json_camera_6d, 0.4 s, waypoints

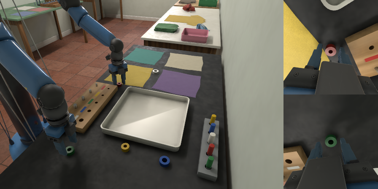R -273 188 691, 0 82 57, -30 55 -78, 50. L -131 -68 1089, 0 82 58, -84 31 -44, 44. Base. Camera 594, 0 -82 -58
{"right": {"position": [-0.273, 0.188, 0.691], "rotation": [0.952, 0.174, -0.250, -0.305, 0.547, -0.780], "gripper": 0.050}, "left": {"position": [-0.131, -0.068, 1.089], "rotation": [0.538, 0.488, -0.687, -0.843, 0.311, -0.440], "gripper": 0.044}, "base": [0.000, 0.000, 0.000]}

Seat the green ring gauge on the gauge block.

{"right": {"position": [-0.273, 0.189, 0.691], "rotation": [0.952, 0.174, -0.251, -0.305, 0.547, -0.780], "gripper": 0.050}, "left": {"position": [-0.130, -0.068, 1.088], "rotation": [0.539, 0.488, -0.687, -0.843, 0.311, -0.440], "gripper": 0.044}, "base": [0.000, 0.000, 0.000]}
